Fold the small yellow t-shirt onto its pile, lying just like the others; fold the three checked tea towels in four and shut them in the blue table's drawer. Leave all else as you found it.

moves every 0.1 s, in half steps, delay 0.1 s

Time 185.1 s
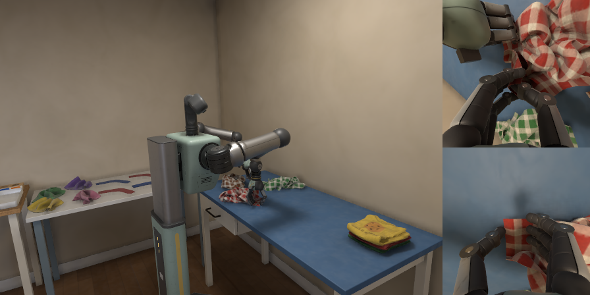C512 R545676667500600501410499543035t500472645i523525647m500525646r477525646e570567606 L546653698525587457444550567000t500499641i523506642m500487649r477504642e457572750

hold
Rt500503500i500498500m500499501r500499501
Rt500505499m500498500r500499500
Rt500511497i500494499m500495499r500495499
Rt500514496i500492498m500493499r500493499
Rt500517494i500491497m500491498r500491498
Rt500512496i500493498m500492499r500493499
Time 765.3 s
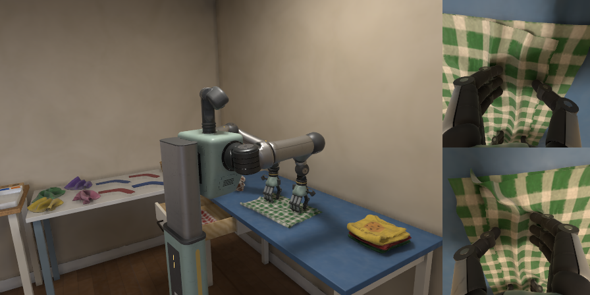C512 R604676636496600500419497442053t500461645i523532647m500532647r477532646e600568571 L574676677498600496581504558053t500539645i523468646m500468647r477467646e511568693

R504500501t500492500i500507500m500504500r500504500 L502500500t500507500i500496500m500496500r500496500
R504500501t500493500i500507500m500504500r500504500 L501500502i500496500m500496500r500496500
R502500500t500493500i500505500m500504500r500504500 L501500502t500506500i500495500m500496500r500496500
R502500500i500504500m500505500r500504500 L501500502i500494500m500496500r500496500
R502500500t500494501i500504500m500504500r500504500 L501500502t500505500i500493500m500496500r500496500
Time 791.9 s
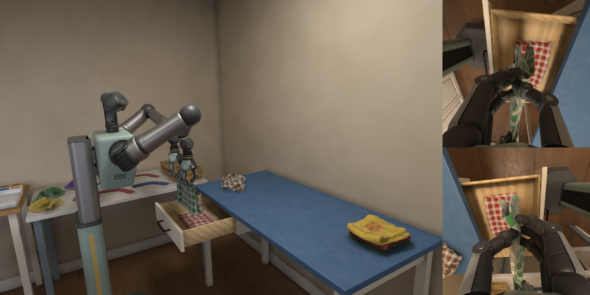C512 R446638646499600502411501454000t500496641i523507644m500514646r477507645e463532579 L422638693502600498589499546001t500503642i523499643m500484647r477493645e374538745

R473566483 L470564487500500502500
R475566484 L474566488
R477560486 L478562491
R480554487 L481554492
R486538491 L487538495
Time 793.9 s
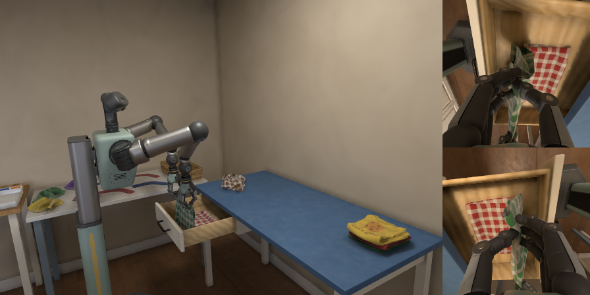C512 R447670647502600504411504454000t500496641i523507644m500514646r477507645e469552589 L424670693505600499589496546001t500503642i523499643m500484647r477493645e385557746

R540526515501502494500 L538526523503500497500
R538530515501502494500e507534506 L536530521503500495500
R534532514e511548496 L532534520
R530534511501502496500e508542500 L528534519503500497500
R531534509e503530507 L529536517505500497500e513532497
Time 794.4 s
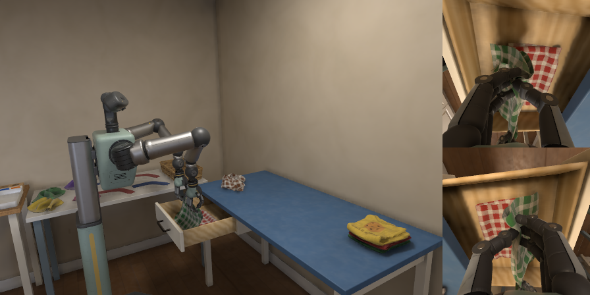C512 R456677651505600505411507455000t500496641i523507644m500514646r477507645e471561590 L432677698508600500588493546001t500503642i523499643m500484647r477493645e388562745

R530536511503500497500 L528536519505502497500e511544496
R530536511503500495500e503538505 L526536519503502497500
R530536511e503548503 L526538520503500497500
R530536511501502496500e501544506 L528538519503500497500
R530536511 L528536519
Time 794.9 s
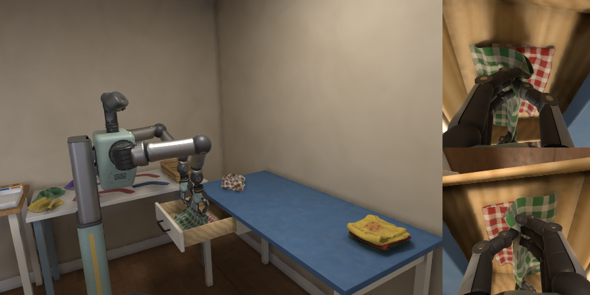C512 R465688656508599507411511455000t500496641i523507644m500514646r477507645e471570592 L442688702511599502588489546001t500503642i523499643m500484647r477493645e390571743

R530534511501502496500 L526536519502500499500
R530532511 L528534521
R529536509 L526536519502500499500
R530536511500502498500e498548501 L526538519503502497500e504542493
R531536509501502496500 L528536519
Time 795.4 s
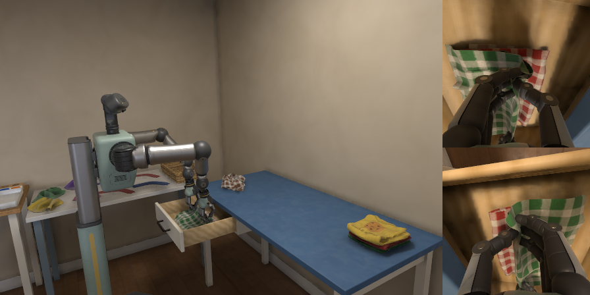C512 R473696660510599508412512455000t500496641i523507644m500514646r477507645e471579595 L449696706513599503588487546001t500503642i523499643m500484647r477493645e393580741

R527534508 L524534520502500499500
R521528505 L519530517
R518518504502500499500 L511522513
R510512500 L506512508
R505506497500502498500 L503504507
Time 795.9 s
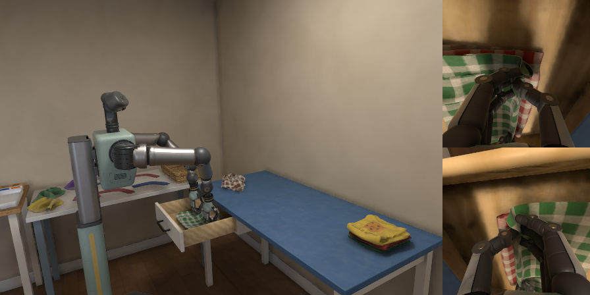C512 R478703663511599509412514455000t500496641i523507644m500514646r477507645e469585597 L454703708513599503588487546001t500503642i523499643m500484647r477493645e395585738

L499502506
hold
hold
hold
R503500497500502498500 L499502506503500497500
R504502499501502496500 L502504509503500495500
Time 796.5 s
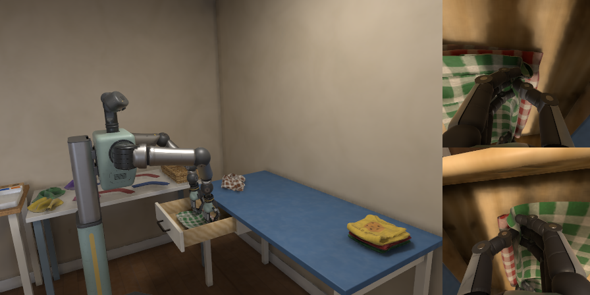C512 R479703663512599509412515455000t500496641i523507644m500514646r477507645e469585597 L455703709515599504588485546001t500503642i523499643m500484647r477493645e395585738

R509506504504502493500 L505506514506500493500
R512508509505502489500 L508508518506500491500
R511508507504502491500 L507508516506500491500
R505506503504502493500 L503506513
R502504499
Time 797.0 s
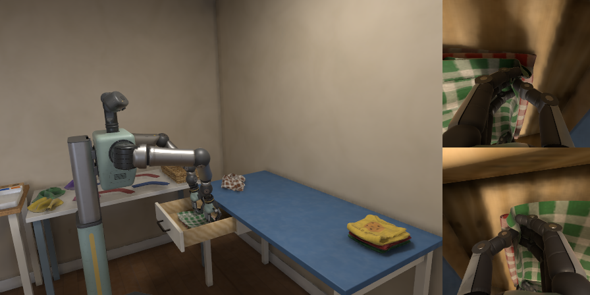C512 R481705665519597513413523456000t500496641i523507644m500513646r477508645e469587598 L457705711521598507586478546001t500503642i523499643m500485647r477493645e394586739

R501500496
hold
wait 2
R501500496t500512494i500495498m500488496r500493497 L499500506502500499500t500485491i500503498r500509496
R503500497t500510495i500496499m500489497r500495498 L501500506t500492495i500499500m500513495r500505498
R503500497500500498500t500506498i500498500m500492498r500497499 L501502506502502499500t500504501i500492502m500506498r500498500
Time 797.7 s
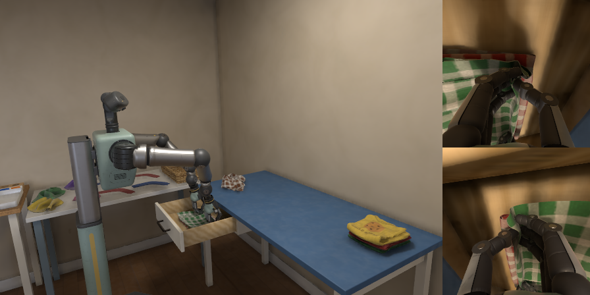C512 R481705666519597513413523456000t500495641i523507644m500513646r477508645e469587598 L458705712522597508586477546001t500503642i523499643m500485647r477493645e394586739

Rt500497501i500503501m500496499r500502500 L499502504502502499500t500509503i500491503m500505499r500496501
R501498496500502498500t500489503i500508502m500502500r500507501 L499500504502500499500t500513503i500488503m500501499r500493501
R500498500502502499500t500490504i500505502m500499500r500505502 L500500502i500494502m500501500r500495501
R500498502t500487503i500507501m500503500r500507501 L501500502500500498500t500512502i500494501m500497500r500494501
R500498500500500498500t500494501i500502500m500501500r500502500 Lt500504500i500498500m500499500r500498500
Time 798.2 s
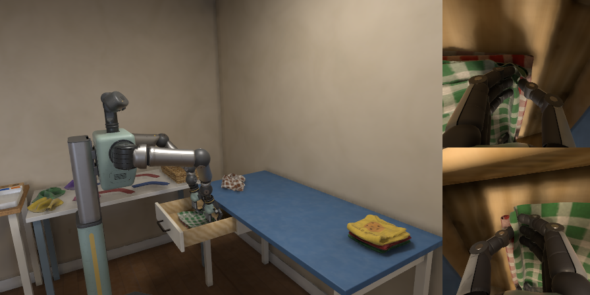C512 R482705665521597514413524457009t500487644i523513647m500514647r477513646e469587598 L458705713523597509586476545010t500515645i523487647m500487647r477487646e394587739

R500498500501500496500t500494500i500505500m500505500r500505500 L500498500503500497500t500503500i500495500m500495500r500496500
R500498502t500499500i500501500m500502500r500501500 L502498500t500499500i500498500m500498500r500498500
Rt500497500i500504500m500504500r500504500 Lt500503500i500495500m500495500r500494500
R500498500502500499500t500499500i500502500m500502500r500502500 L502498499500502498500t500501500i500498500m500498500r500496500
R502500500t500495500i500505500m500505500r500505500 Lt500504500i500495500m500495500r500493500
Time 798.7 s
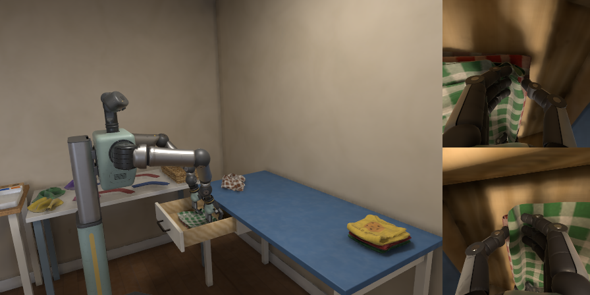C512 R483705666522596514414526457019t500481645i523518647m500518647r477518646e469587598 L459705713525596510585474545019t500519645i523483646m500483647r477482647e394587739

R502500499500500498500t500492500i500507500m500508500r500507500 L500498500500500498500t500507500i500493500m500493500r500492500
Rt500493500m500507500 Li500493500m500493500r500494500
R498498500 Lr500497500
hold
hold
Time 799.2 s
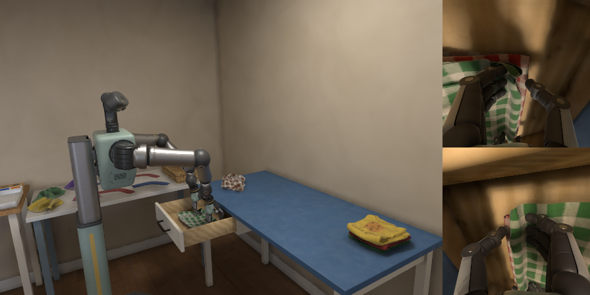C512 R483705666523596515414527457034t500473645i523525647m500525647r477525646e469587598 L459705713526596510585473545034t500527645i523475646m500475647r477474647e393587739

hold
hold
R499498498
L500498498
R500498498
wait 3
R497490497 L499492498
R495480497 L497482497
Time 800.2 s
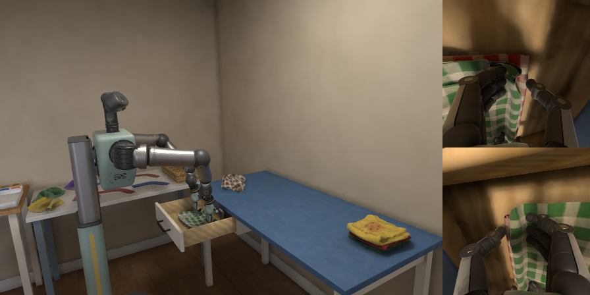C512 R483705666523596515414527457035t500473645i523525647m500525647r477525646e469587598 L459705713526596510585473545034t500527645i523475646m500475647r477474647e394587739

R493464496 L493464496
R489450493 L489450495
R487440487499500504500 L484436496499500504500
R482436479496500507500 L474434496496500507500
R484432474496500507500e509450478 L469432501496500507500e481454518
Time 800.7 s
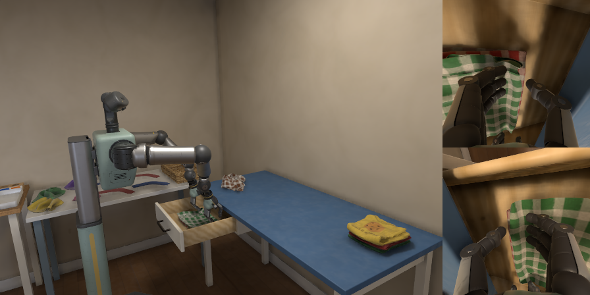C512 R481693664522597514414526457035t500473645i523525647m500526647r477525646e471578593 L457693712524597509586474544034t500527645i523475646m500475647r477474647e390578744

R482434471496500507500 L465434502496500507500e482454516
R483434467496500509500 L464434504496500509500
R483436465496502509500 L464434506496500509500
R485432468496500509500 L468432507496500509500
R486434470494500509500 L468434507496500509500
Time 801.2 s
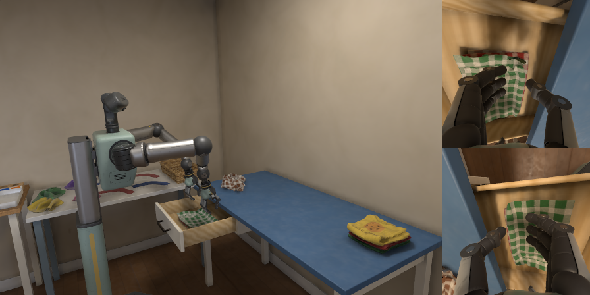C512 R477676655515598511412518456035t500473645i523525647m500526647r477525646e473565583 L447675714517598505587482545034t500527645i523475646m500475647r477474647e383566749

R488432471494500509500 L470432507496500509500
R488434471496500509500e496458472 L470434507496500509500
R488432471496500509500e494456472 L469434509496500509500
R491434469496500509500 L469434509496500509500
R491436469496500509500 L471434512496500509500e474460504
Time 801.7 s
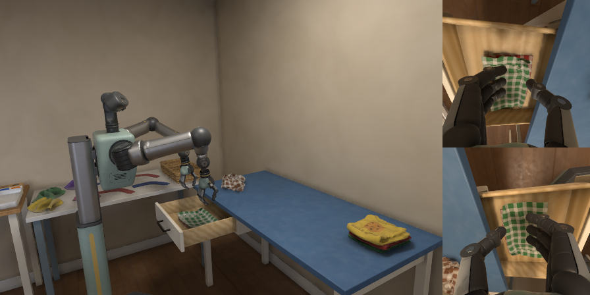C512 R474658647507600506411509455035t500473645i523525647m500526647r477525646e472554575 L439658716509600501588491546034t500527645i523475646m500475647r477474647e374556752

R493434468496500507500 L473434512496500507500e475460502
R492438471496500507500 L473438510496500507500
R493448476496500507500 L475448509496500507500e482468498
R498462483497500505500 L484462508e489468493
R498478489497500503500 L491478504499502504500e497478493
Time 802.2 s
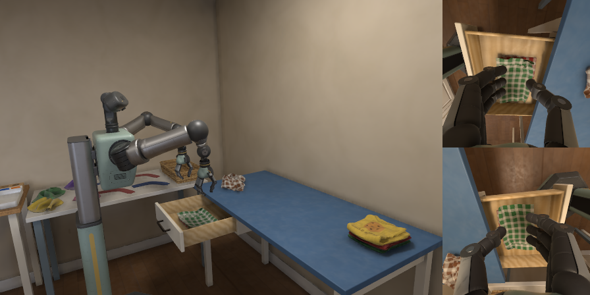C512 R472642640500600503411502455035t500473645i523525647m500526647r477525646e469546567 L432642719503600498589498546034t500527645i523475646m500475647r477474647e367546753

R499490494 L496490501e503490495
hold
hold
hold
B500499500
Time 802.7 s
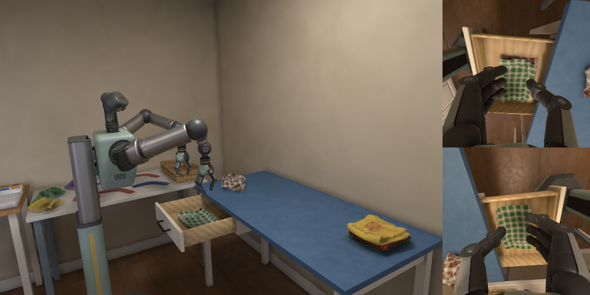C512 R472640639499600502411500455035t500473645i523525647m500526647r477525646e469546567 L431640720501600498589500545034t500527645i523475646m500475647r477474647e367545752

B501495500
B503487501
B505477503
B507467504
B509458505
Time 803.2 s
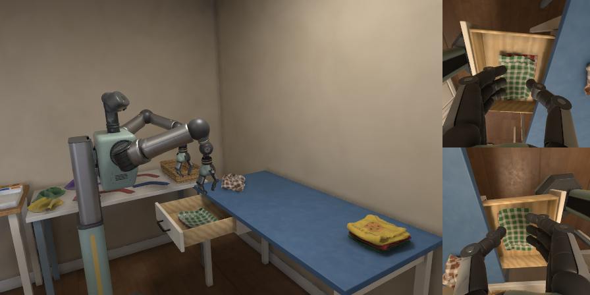C512 R477640634499600502411500454035t500473645i523525647m500526647r477525646e475546561 L436640714502600497589500546034t500527645i523475646m500475647r477474647e372545745

B510451505
B511446506
B513440506
B514436507
B514433508
